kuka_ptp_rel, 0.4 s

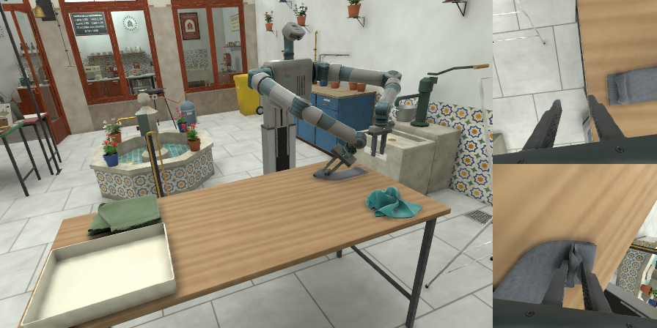R joints 75 -5 -117 48 -71 97 -72, 548 -38 34, -51 -34 -79, -66 -44 61, 24. L joints 81 46 -103 101 79 -72 57, 591 277 93, 0 0 -100, 0 -100 0, 50. Torso joints 787. Base. Camera 1775 -960 728, -87 31 -39, 37 93 -7

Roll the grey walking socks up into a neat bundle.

R: PTP_REL {A1 -0.07, A2 -0.37, A3 0.03, A4 -0.88, A5 0.00, A6 0.26, A7 -0.45}
